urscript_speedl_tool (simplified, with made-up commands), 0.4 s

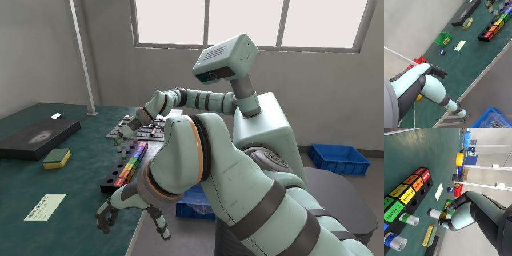R -252 368 632, -68 69 25, -38 -4 -92, 5, tips 13 26 104, 14 51 105, 6 38 53. L -87 301 235, 0 100 0, 98 0 -20, 81, tips 13 10 103, 18 -89 104, 3 -90 105. Base. Camera 494, 1 44 90, 100 -1 0

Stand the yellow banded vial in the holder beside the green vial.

right: speedl(in_tool([0.081, 0.020, 0.061, 0.00, -0.11, -0.13]), a=5)
right: rq_move(255)
right: set_thumb([0.000, 0.000, 0.000])
right: set_index([0.000, 0.000, 0.000])
right: set_middle([0.000, 0.000, 0.000])
left: speedl(in_tool([0.001, 0.000, 0.000, 0.00, 0.00, 0.00]), a=5)
left: rq_move(0)
left: set_thumb([0.000, 0.000, 0.000])
left: set_index([0.000, 0.000, 0.000])
left: set_middle([0.000, 0.000, 0.000])
set_base([0.000, 0.000, 0.000])
